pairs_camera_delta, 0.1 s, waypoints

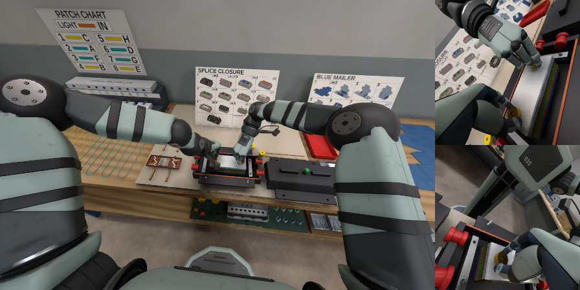R 99 62 589, 1 66 75, -59 61 -53, 9, tips 11 24 104, 13 55 105, 6 37 55, -8 34 50. L -13 54 595, 0 65 76, -51 65 -56, 8, tips 14 -25 104, 14 -55 105, 5 -37 57, -8 -34 51. Base. Head 6 49. Camera 582, 0 -66 -75

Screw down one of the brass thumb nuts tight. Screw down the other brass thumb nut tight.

R: position x=+0 y=-1 z=+0 rotation rx=+0.0 ry=+2.3 rz=+2.8 grip=-9 thumb thumb_x=+3 thumb_y=+18 thumb_z=-6 index index_x=+3 index_y=-19 index_z=-7 middle middle_x=+0 middle_y=+0 middle_z=-1 ring ring_x=+0 ring_y=+0 ring_z=-1 | L: position x=+0 y=-1 z=+0 rotation rx=+0.3 ry=+2.6 rz=+2.9 grip=-8 thumb thumb_x=+0 thumb_y=-18 thumb_z=-6 index index_x=+2 index_y=+18 index_z=-7 middle middle_x=+0 middle_y=+0 middle_z=-1 ring ring_x=+0 ring_y=+0 ring_z=-1 | base forward=+0 left=+0 turn_left=+0.0 | head pan=+0.2 tilt=+0.0
